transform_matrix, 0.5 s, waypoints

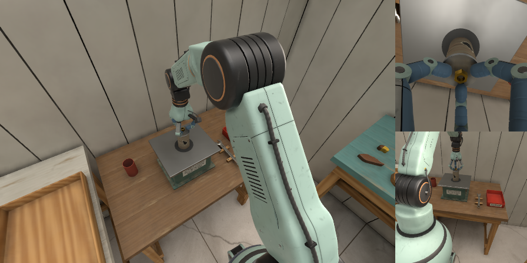R 541 -33 263, 0 0 -100, 19 98 0, 29, tips 0 -23 132, 19 11 132, -19 11 132. Base. Camera 42 171 820, 60 -34 -73, -49 -87 0
matrix: -0.982 0.188 0.000 0.541 0.188 0.982 0.005 -0.033 0.001 0.005 -1.000 0.263; gripper: 0.029; thumb: 0.000 -0.023 0.132; index: 0.019 0.011 0.132; middle: -0.019 0.011 0.132
base: 0.000 0.000 0.000

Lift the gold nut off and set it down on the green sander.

matrix: -0.274 0.962 0.000 0.541 0.962 0.274 0.006 -0.033 0.006 0.002 -1.000 0.263; thumb: 0.000 -0.022 0.132; index: 0.020 0.011 0.132; middle: -0.020 0.011 0.132
